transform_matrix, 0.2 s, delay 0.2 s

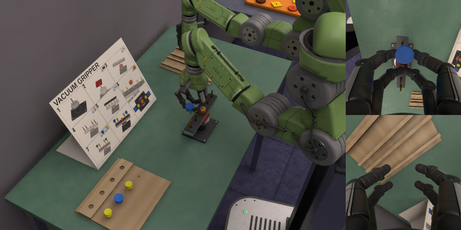R 526 -410 129, 0 0 -100, -61 79 0, 43, tips 18 -30 146, 18 29 146, -18 30 146, -18 -29 146. L 415 -13 199, 0 1 -100, 98 -21 0, 21, tips 18 20 146, 18 -17 146, -18 -5 145, -18 4 145. Base. Camera 227 949 1130, 18 -68 -71, -97 -26 0
right matrix: -0.790 -0.613 0.000 0.526 -0.613 0.790 0.000 -0.410 0.000 -0.001 -1.000 0.129; gripper: 0.043; thumb: 0.018 -0.030 0.146; index: 0.018 0.029 0.146; middle: -0.018 0.030 0.146; ring: -0.018 -0.029 0.146
left matrix: 0.208 0.978 0.004 0.415 0.978 -0.208 0.007 -0.013 0.008 0.003 -1.000 0.199; gripper: 0.021; thumb: 0.018 0.020 0.146; index: 0.018 -0.017 0.146; middle: -0.018 -0.005 0.145; ring: -0.018 0.004 0.145
base: 0.000 0.000 0.000

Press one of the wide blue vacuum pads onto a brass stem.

right matrix: -0.790 -0.613 0.001 0.526 -0.613 0.790 -0.001 -0.409 0.000 -0.001 -1.000 0.130; middle: -0.018 0.029 0.146
left matrix: 0.217 0.976 0.000 0.409 0.976 -0.217 -0.002 -0.021 -0.002 0.001 -1.000 0.189; gripper: 0.007; thumb: 0.019 -0.009 0.131; index: 0.018 0.023 0.121; middle: -0.018 0.031 0.118; ring: -0.018 -0.031 0.118
